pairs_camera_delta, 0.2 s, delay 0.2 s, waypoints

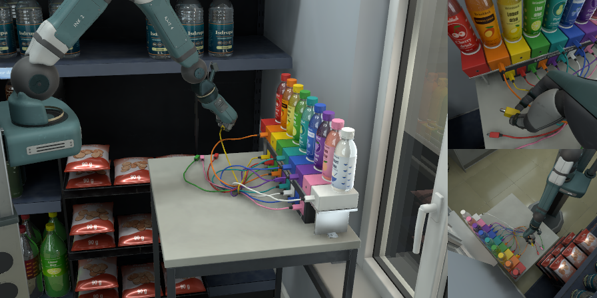R 1 -73 1720, -5 46 89, 77 59 -26, 2, tips 15 34 125, 16 57 126, 6 45 63. Base. Camera 752, 1 -92 -39

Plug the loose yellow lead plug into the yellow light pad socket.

position x=-5 y=-6 z=-17 rotation rx=+2.4 ry=+6.7 rz=+7.6 grip=-2 thumb thumb_x=+1 thumb_y=+13 thumb_z=-4 index index_x=+2 index_y=-12 index_z=-4 middle middle_x=+0 middle_y=+0 middle_z=+0 | base forward=+0 left=+0 turn_left=+0.1
